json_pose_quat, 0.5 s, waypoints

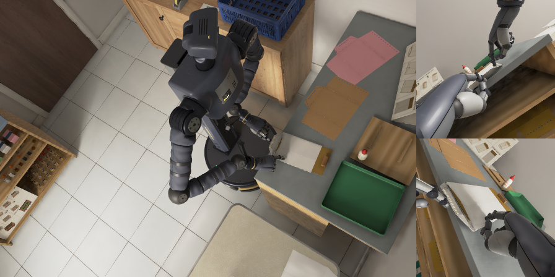R 355 -116 797, 15 12 -98, 77 61 19, 0, tips 33 78 95, 29 111 121, 6 40 64, -10 38 58, -22 37 54. L 253 2 774, 57 -7 -82, -82 9 -57, 0, tips 32 -78 95, 28 -109 121, 5 -40 64, -10 -38 58, -22 -38 54. Base. Camera 717 -478 2454, -40 18 -90, 81 53 -25
{"right": {"position": [0.355, -0.116, 0.797], "rotation": [0.043, 0.432, 0.896, 0.088], "gripper": 0.000, "thumb": [0.033, 0.078, 0.095], "index": [0.029, 0.111, 0.121], "middle": [0.006, 0.040, 0.064], "ring": [-0.010, 0.038, 0.058], "little": [-0.022, 0.037, 0.054]}, "left": {"position": [0.253, 0.002, 0.774], "rotation": [0.199, -0.636, 0.711, -0.224], "gripper": 0.000, "thumb": [0.032, -0.078, 0.095], "index": [0.028, -0.109, 0.121], "middle": [0.005, -0.040, 0.064], "ring": [-0.010, -0.038, 0.058], "little": [-0.022, -0.038, 0.054]}, "base": [0.000, 0.000, 0.000]}

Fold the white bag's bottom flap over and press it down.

{"right": {"position": [0.354, -0.117, 0.793], "rotation": [0.040, 0.433, 0.897, 0.079], "index": [0.028, 0.105, 0.124], "middle": [0.006, 0.041, 0.064], "little": [-0.022, 0.038, 0.054]}, "left": {"position": [0.283, 0.006, 0.805], "rotation": [0.151, -0.649, 0.726, -0.170], "thumb": [0.032, -0.078, 0.094], "index": [0.029, -0.110, 0.121]}}
